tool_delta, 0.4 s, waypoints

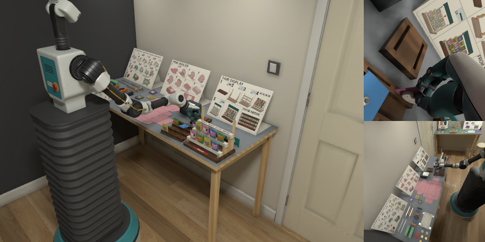R 84 929 1751, 29 94 -19, 65 -5 76, 0, tips 15 40 124, 24 53 125, 6 53 125, -10 41 65, -21 39 58. Base. Camera 1798, 0 47 88, 100 0 0

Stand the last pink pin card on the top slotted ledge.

R497499493t500506498i499498499m500497499r500500496l501501496 B500500500
